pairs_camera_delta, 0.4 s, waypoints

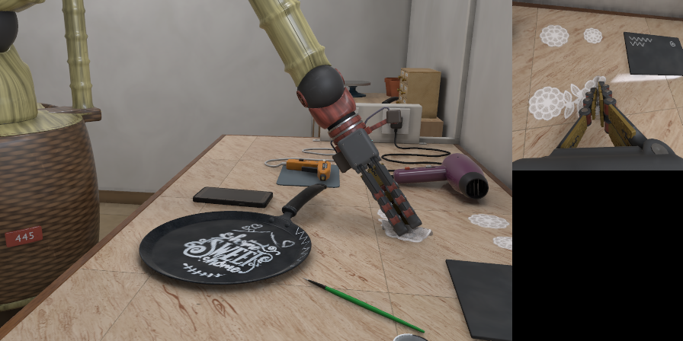R 260 88 825, 53 85 -5, -23 8 -97, 3. Camera 1097, 0 -96 -27

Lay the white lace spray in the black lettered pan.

position x=-7 y=-44 z=-8 rotation rx=+0.3 ry=+0.0 rz=+0.0 grip=+2
